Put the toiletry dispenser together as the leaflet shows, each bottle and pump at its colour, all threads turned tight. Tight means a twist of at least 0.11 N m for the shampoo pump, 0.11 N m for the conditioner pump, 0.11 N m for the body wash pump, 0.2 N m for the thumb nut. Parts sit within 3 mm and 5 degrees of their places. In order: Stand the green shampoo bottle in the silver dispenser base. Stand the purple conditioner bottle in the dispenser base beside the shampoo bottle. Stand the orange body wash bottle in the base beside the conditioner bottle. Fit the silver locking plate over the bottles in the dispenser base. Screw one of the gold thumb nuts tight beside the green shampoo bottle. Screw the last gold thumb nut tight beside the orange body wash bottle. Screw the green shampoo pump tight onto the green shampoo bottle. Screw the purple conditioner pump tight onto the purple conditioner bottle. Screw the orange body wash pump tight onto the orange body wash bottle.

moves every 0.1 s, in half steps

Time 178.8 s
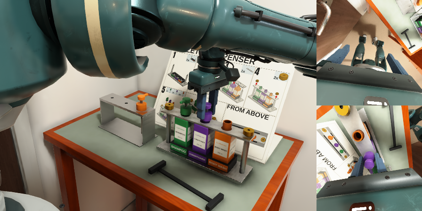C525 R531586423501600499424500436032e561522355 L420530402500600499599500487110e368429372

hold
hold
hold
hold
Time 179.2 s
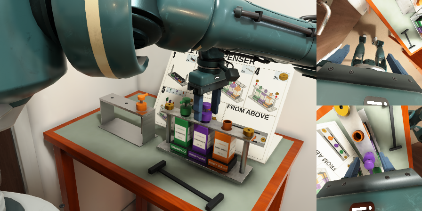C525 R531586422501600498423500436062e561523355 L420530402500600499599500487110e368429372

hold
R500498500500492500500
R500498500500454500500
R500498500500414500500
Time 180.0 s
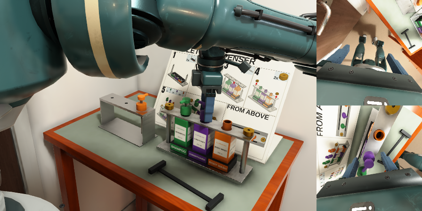C525 R531585423501600498507498400065e561522356 L420530402500600499599500487110e368429372

R500500500500390500500e502492501
R497500501500390500500
R499500502500392500500
R500500500500392500500
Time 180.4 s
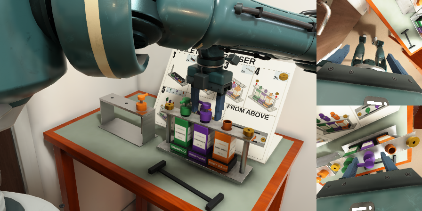C525 R531586423501600498578498437065e561521356 L420530402500600499599500487110e368429372

R500500500499390502500
R500500500499390502500
R500500500500392500500
R500500500500392500500
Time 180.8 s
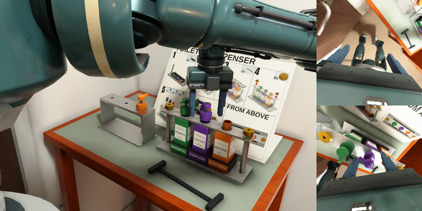C525 R531586423501600498599499514065e561520356 L420530402500600499599500487110e368429372

R498500499500392500500e502490501
R498500499500390500500
R500500500500392500500
R500500500499392502500
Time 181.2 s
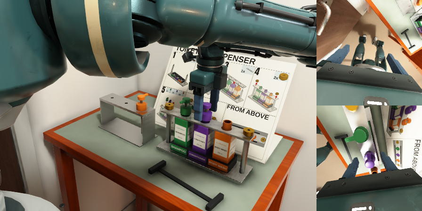C525 R531586423501600499558500582065e561519356 L420530402500600499599500487110e368429372

R500500500499390502500
R500500500500390500500
R500500500500392500500
R500500500500392500500
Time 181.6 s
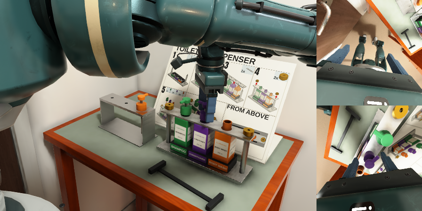C525 R531586423501600499480502598065e561518356 L420530402500600499599500487110e368429372

R500500500500392500500
R500500500500390500500
R500502500499390502500
R501502498499392502500e501490503
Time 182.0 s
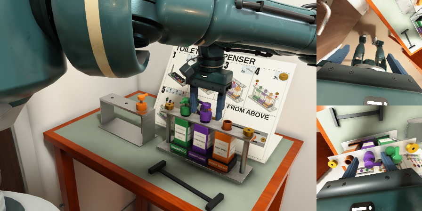C525 R531586423501600499415501552065e561518356 L420530402500600499599500487110e368429372

R500502500500392500500
R500502500500398500500
R500502500500436500500
R500500500500478500500
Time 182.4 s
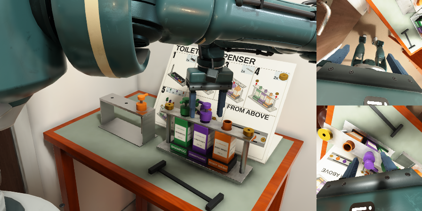C525 R531586423500600499401500487065e562517357 L420530402500600499599500487110e368429372

hold
R500500500500500500462
hold
hold
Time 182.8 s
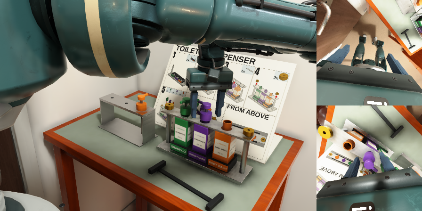C525 R531586423501600499401500486054e562517357 L420530402500600499599500487110e368429372

hold
hold
hold
hold
hold
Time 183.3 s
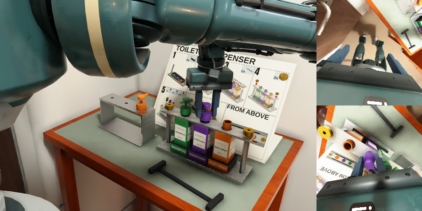C525 R531586423500600499401500486032e562517357 L420530402500600499599500487110e368429372

R500500500500508500493
R500500500500542500504
R500500500500580500500
R500500500500598500500
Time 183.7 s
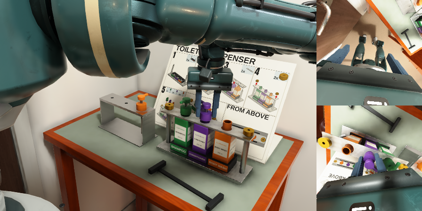C525 R531586423500600499401501517032e562517356 L420530402500600499599500487110e368429372

R500500500500602500500
R500500500498602499500
R500500500498602499500
R500500500500602500500
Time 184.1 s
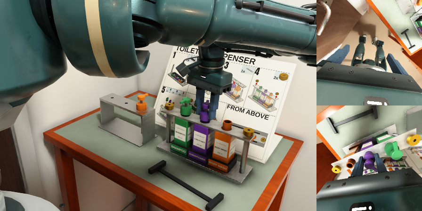C525 R531586423500600499440501580032e561518356 L420530402500600499599500487110e368429372

R500502500501602498500
R500500500498602499500e500496504
R500500500498600499500
R501500498500602500500
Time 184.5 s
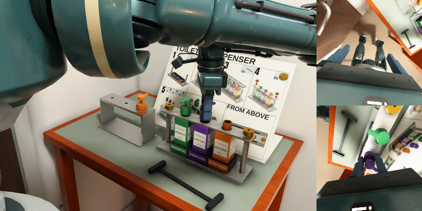C525 R531586423501600499512501599032e561518357 L420530402500600499599500487110e368429372

R499502497500602500500
R500502500500602500500
R500502500498602499500
R500500500498602499500
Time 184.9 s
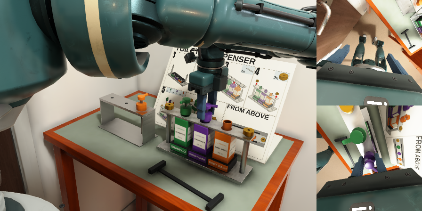C525 R531586423501600499578500563032e561519356 L420530402500600499599500487110e368429372

R500500500500602500500
R500500500500602500500
R500502500500602500500
R500502500500602500500
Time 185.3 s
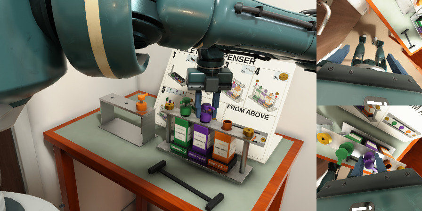C525 R531586423501600499600499492032e561521356 L420530402500600499599500487110e368429372

R500502500500602500500
R500502500500602500500
R501502498500598500500e501498498
R501502498500582500500
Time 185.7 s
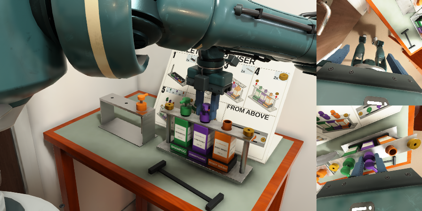C525 R531587423501600498567498426032e561521356 L420530402500600499599500487110e368429372

R500500500500566500500
R500500500500558500500
R500500500500552500500
R500500500500534500500
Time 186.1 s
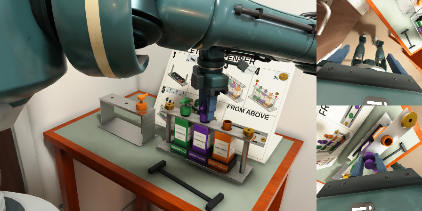C525 R531587423501600499529498404032e561521356 L420530402500600499599500487110e368429372

hold
hold
R500500500500502500518
hold
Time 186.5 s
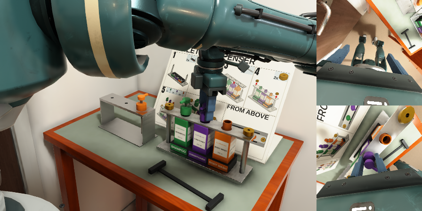C525 R531587423500600499523499403037e561522356 L420530402500600499599500487110e368429372

hold
hold
hold
hold
R500462500
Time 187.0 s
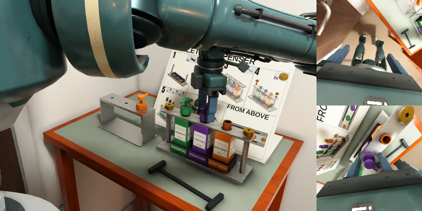C525 R531587423500600499523499403050e561522356 L420530402500600499599500487110e368429372

R498426499500496500500
R490418506501480498500
R474432516500464500500
R448456533500452500500
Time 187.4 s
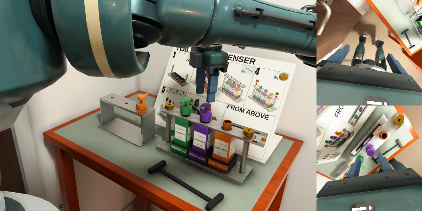C525 R528571424501600499536499407050e561518358 L420530402500600499599500487110e368429372

R426482546500446500500
R414502554500442500500e461516581
R410512556502440501500
R412514557502440501500
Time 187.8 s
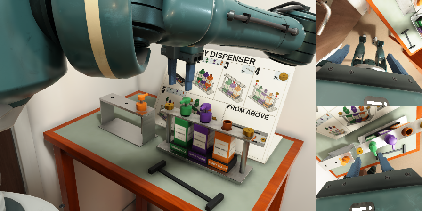C525 R511570436501600500572499430050e553522375 L420530402499600499599500487110e368429372

R412514557500440500500
R410514556502440501500
R415518552502446501500
R433526541502466501500
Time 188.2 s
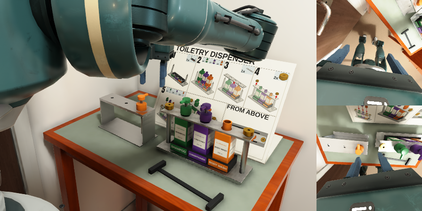C525 R492573448500600499595500468050e539524390 L420530402500600499599500487110e368429372

R457530528502486501500
R478520514
hold
hold
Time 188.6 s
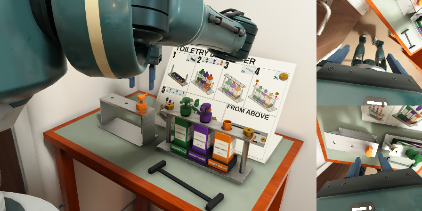C525 R486578452500600500597500474050e534526394 L420530402500600499599500487110e368429372

hold
hold
R499536502500502500500
R497570501
